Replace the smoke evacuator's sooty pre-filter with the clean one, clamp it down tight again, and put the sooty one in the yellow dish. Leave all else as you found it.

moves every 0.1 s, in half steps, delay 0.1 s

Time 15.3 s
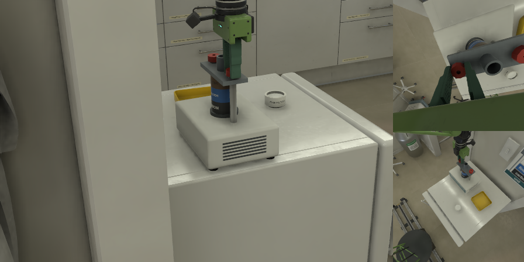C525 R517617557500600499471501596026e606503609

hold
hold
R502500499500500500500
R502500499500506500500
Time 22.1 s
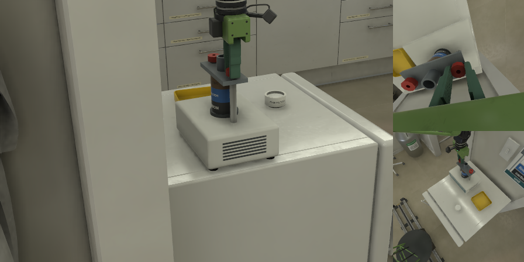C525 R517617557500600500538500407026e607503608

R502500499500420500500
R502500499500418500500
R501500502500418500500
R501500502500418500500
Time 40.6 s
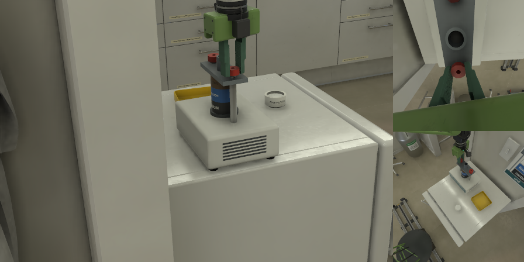C525 R517617557500600500578500563026e607502609

R500500500500418500500
R500500500499418498500
R500500500500420500500
R500500500500420500500
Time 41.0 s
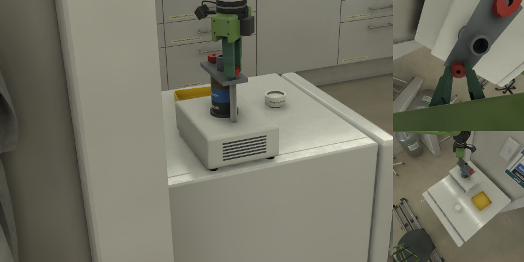C525 R517617557500600500536500593026e607502609

R500500500500418500500
R500500500500424500500
R500500500500452500500
R500500500500482500500
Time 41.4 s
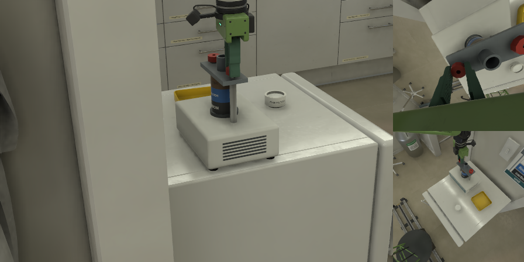C525 R517617557500600500474500596026e607502609

hold
hold
R500500500500500500510
hold
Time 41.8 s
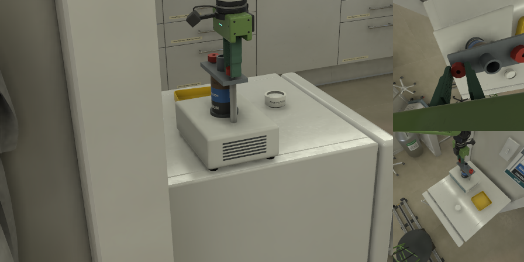C525 R517617557500600500470500595027e607502609

hold
hold
R500500500500506500500
R500500500500534500500
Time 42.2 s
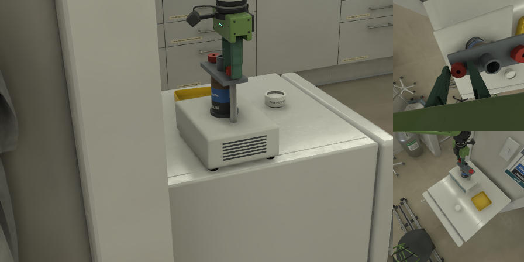C525 R517617557500600500472500596037e607502609

R500500500500564500500
R500500500500578500500
R500500500500580500500
R500500500500582500500
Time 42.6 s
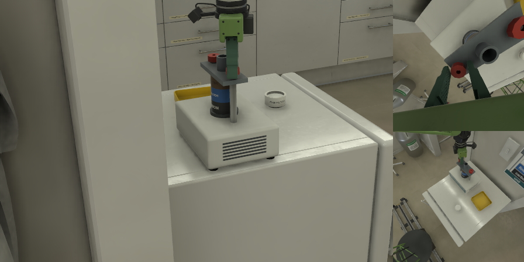C525 R517617557500600500523500597037e607502609

R500500500499582498500
R500500500499582498500
R500500500502580499500
R500500500502580499500
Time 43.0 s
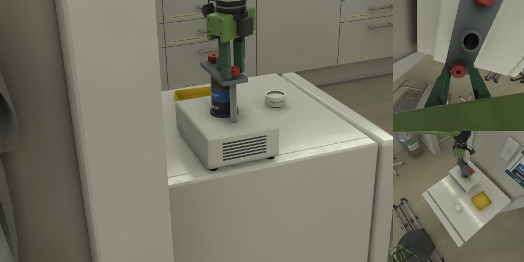C525 R517617557500600500575500567037e607502609

R500500500500582500500
R498500501500582500500
R500498500500582500500
R500500500500582500500
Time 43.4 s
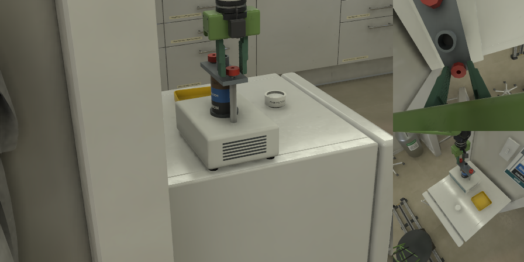C525 R517616557500600500598500520037e607502609

R500500500500580500500
R500500500500580500500
R500502500500582500500
R500500500500582500500
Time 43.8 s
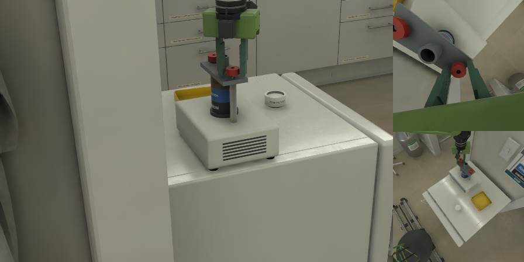C525 R517617557500600500589500454037e607502609

R500500500500580500500
R500500500500580500500
R500500500500582500500
R500500500500582500500
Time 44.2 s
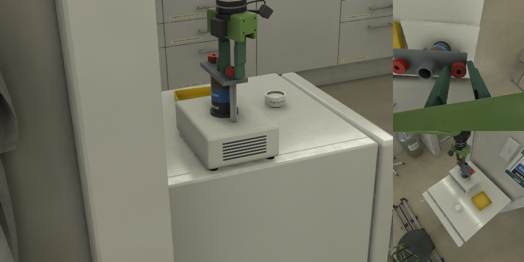C525 R517616557500600500547500412037e607502609

R500500500500582500500
R500500500499582498500
R500500500499580498500
R500500500500580500500
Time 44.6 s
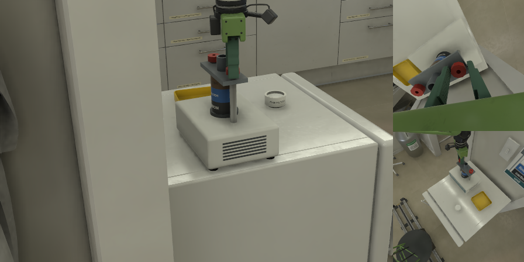C525 R517617557501600500488500401037e606503609

R502500499500582500500
R500500500500582500500
R498500501500580500500
R500500500500580500500
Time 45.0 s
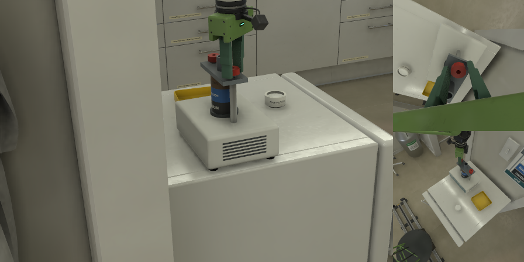C525 R517617557500600500440500420037e607502609

R502500499500582500500
R500500500502580499500
R500500500500554500500
R500500500500522500500
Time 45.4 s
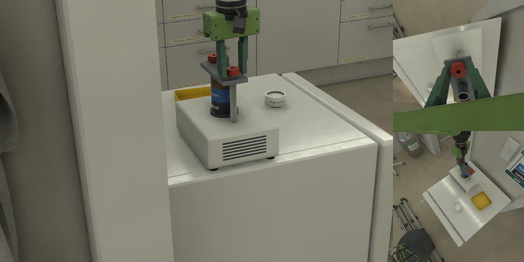C525 R517617557500600500405500469037e607502609

hold
R500500500500500500480
hold
hold
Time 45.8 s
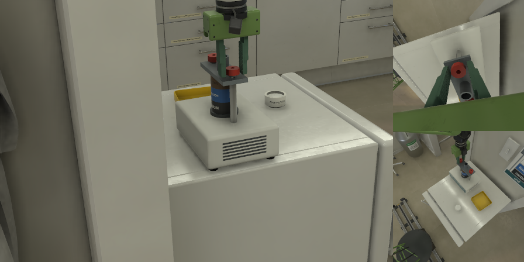C525 R517616557500600500404500471028e607502609

hold
hold
hold
R500500500500498500500
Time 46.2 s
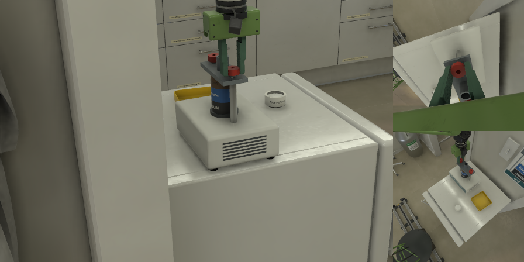C525 R517616557500600500404500471026e607502609

R500500500500472500500
R500500500500438500500
R500500500500420500500
R500498500500416500500
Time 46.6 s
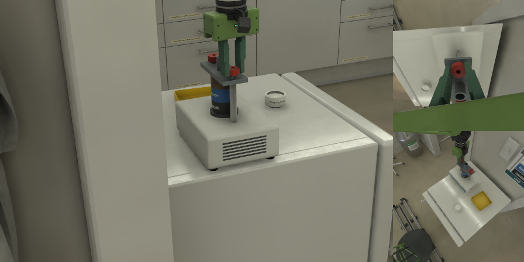C525 R517616557500600500417500444026e607502609

R500498500500416500500
R500498500500416500500
R500498500500416500500
R500498500500414500500
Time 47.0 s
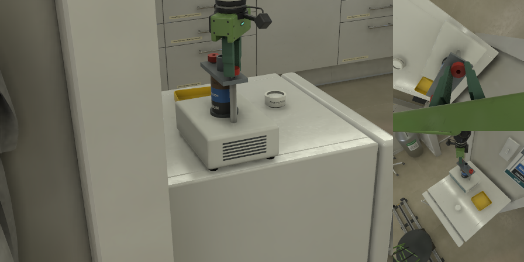C525 R517616557500600500465500406026e607502609

R500498500500414500500
R500498500500416500500
R500498500500416500500
R500498500500416500500
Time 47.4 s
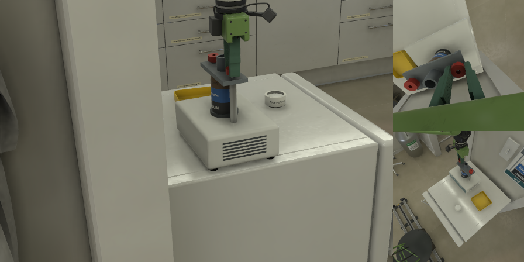C525 R517616557500600500527500404026e607502609

R500496500498416501500
R500496500498416501500
R501496502500416500500
R500496500500416500500
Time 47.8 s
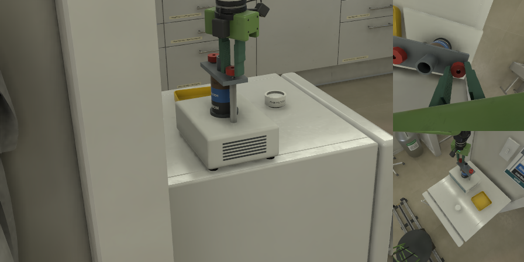C525 R517616557500600500583500444026e607502609

R500496500500416500500
R501496502500414500500
R501496502500414500500
R501496502500416500500
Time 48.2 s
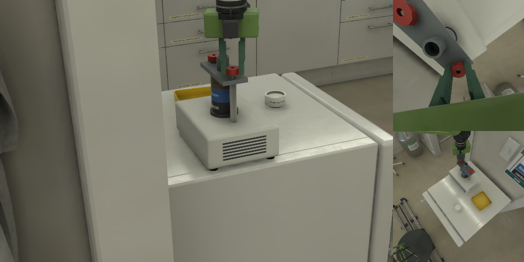C525 R517616557500600500600500504026e607502609

R500494500499416498500
R501494502499416498500
R501494502500416500500
R501494502500416500500
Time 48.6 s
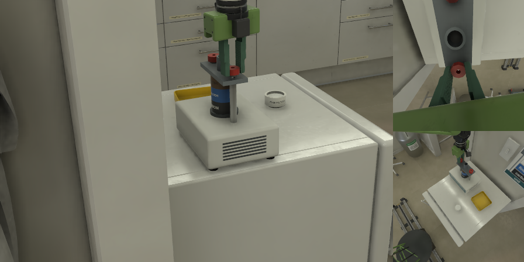C525 R517616557500600500583500555026e607502609

R500494500499416498500
R500494500500416500500
R498494501500416500500
R498494501500414500500
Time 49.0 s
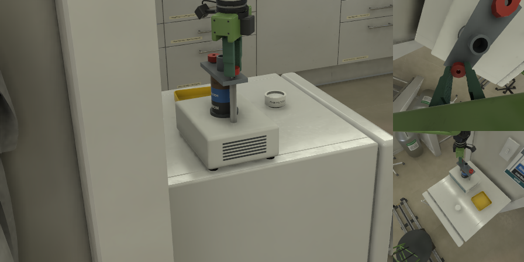C525 R517616557500600500536500593026e607502609

R498494501500414500500
R498494501500418500500
R500496500500444500500
hold
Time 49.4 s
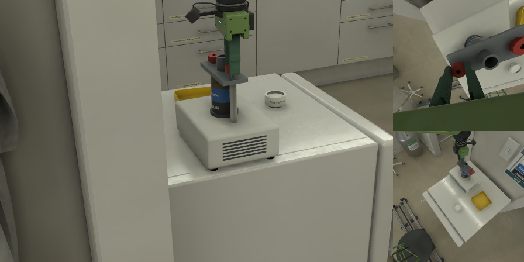C525 R517615557500600500474500597026e607502609

R500500500500496500500
hold
hold
R502486501500506500500
R509470504500512500500
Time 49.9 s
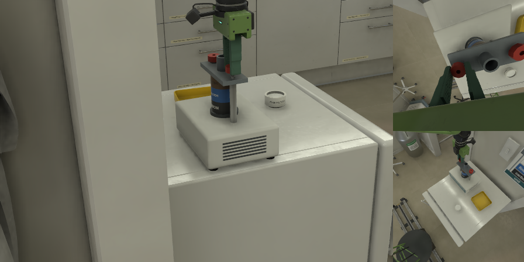C525 R517615557500600500472500596026e607502609

R530472513500528500500
R553490519500548500500
R560508524500560500500
R557522520499564498500
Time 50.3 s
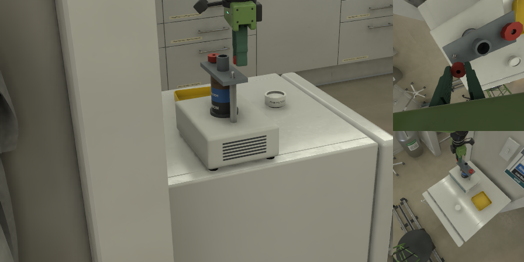C525 R523611559500600500493500600026e612496611

R548532518501566498500
R541532516502566499500
R539532515500566500500
R535534514500566500500
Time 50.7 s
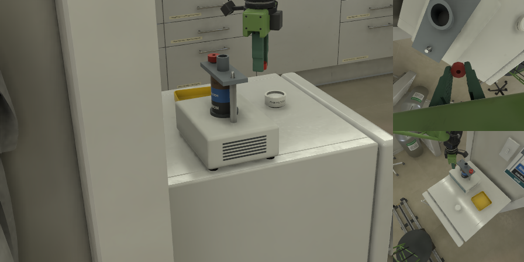C525 R535618564500600500546500589026e617490613

R530538513500566500500
R530538511500566500500
R528538511499566498500
R525540510499564498500
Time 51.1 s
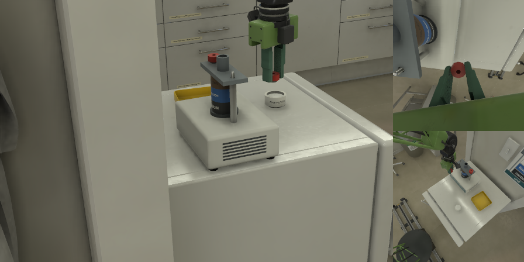C525 R541626566500600500582500557026e618490613

R523542509502564499500
R523542509502566499500
R520544507500566500500
R518546508500566500500
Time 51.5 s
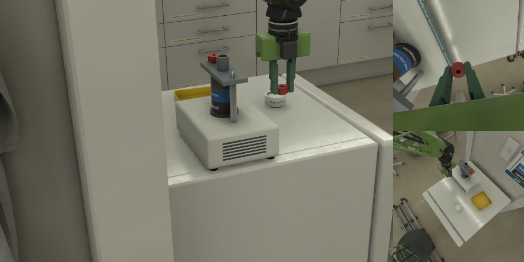C525 R546635568500600500599500512026e617492611

R516548506500566500500
R514552507500564500500
R514558507500564500500
R511564503500564500500
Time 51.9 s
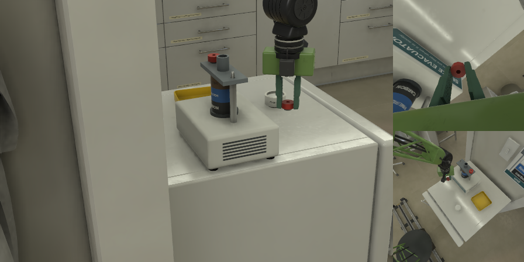C525 R550646570500600500593500464026e613496609

R507564502500558500500
R505560503500550500500
R502548501500534500500
R502532499500518500500
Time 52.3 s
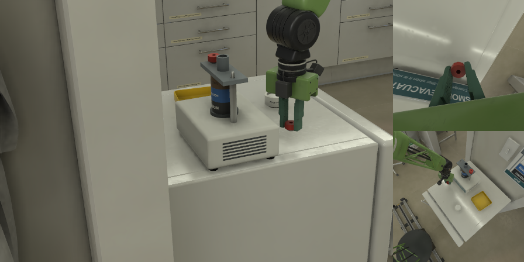C525 R551658570500600500574500433026e609501606

R502518499
hold
hold
R498506501
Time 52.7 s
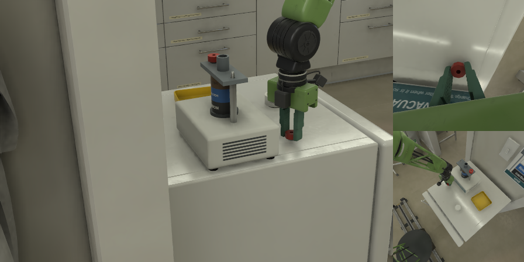C525 R551662570500600500568500427026e607504605

R498512501
hold
R500502500
hold
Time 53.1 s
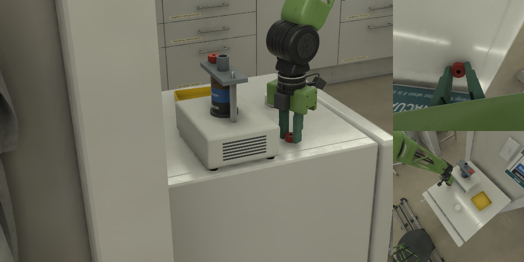C525 R551664570500600500568500427026e606505604

R500502500
hold
hold
R500500500500502500513
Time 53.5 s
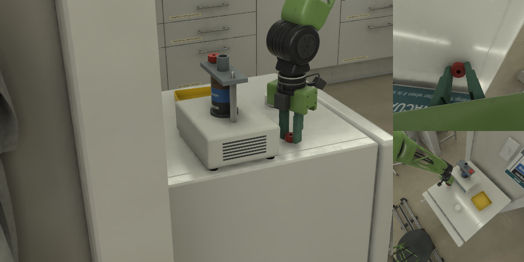C525 R551664570500600500569500427026e606505604

hold
R500500500500500500500
hold
R500488500
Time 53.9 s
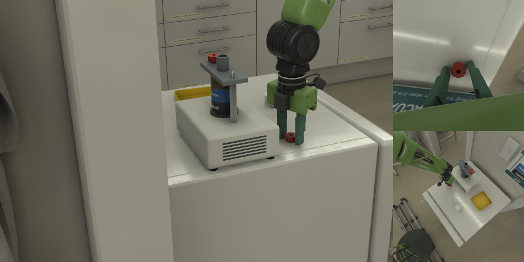C525 R551664570500600500568500427040e606505604

R500470500
R498448501500514500500
R496432501500538500500
R495426503500558500500
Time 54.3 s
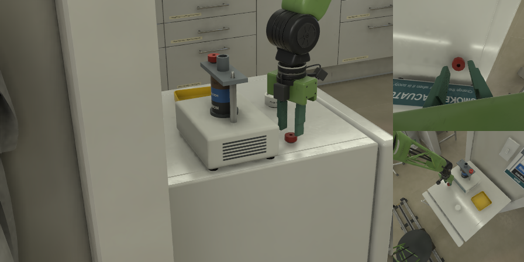C525 R551656570500600500562500422040e609502606

R491430504500564500500
R486438504500566500500
R485444504500566500500
R483448506500566500500
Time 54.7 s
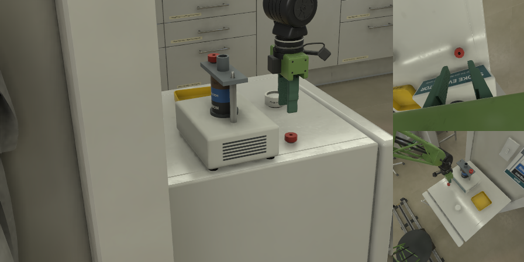C525 R548640571500600500514500401040e616492612

R481454507500566500500
R479456506500566500503
R477458506500566500500
R477460508500566500500
